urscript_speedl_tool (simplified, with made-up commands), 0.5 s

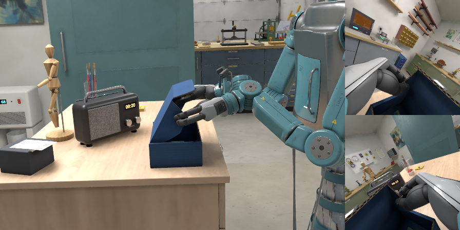R 9 288 1280, -91 32 -27, -28 0 96, 0, tips 16 39 124, 22 53 125, 4 52 125. L 9 288 1066, -91 33 27, 29 0 96, 0, tips 15 -39 124, 20 -53 126, 4 -52 125. Base. Camera 439, -1 25 97, 100 4 0

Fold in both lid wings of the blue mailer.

right: speedl(in_tool([-0.073, -0.001, -0.010, -0.02, 0.00, 0.01]), a=5)
right: rq_move(254)
right: set_thumb([0.000, 0.000, 0.000])
right: set_index([0.000, 0.000, 0.000])
right: set_middle([0.000, 0.000, 0.000])
left: speedl(in_tool([-0.072, 0.000, -0.009, 0.01, 0.01, -0.02]), a=5)
left: rq_move(255)
left: set_thumb([0.000, 0.000, 0.000])
left: set_index([0.000, 0.000, 0.000])
left: set_middle([0.000, 0.000, 0.000])
set_base([0.000, 0.000, 0.000])
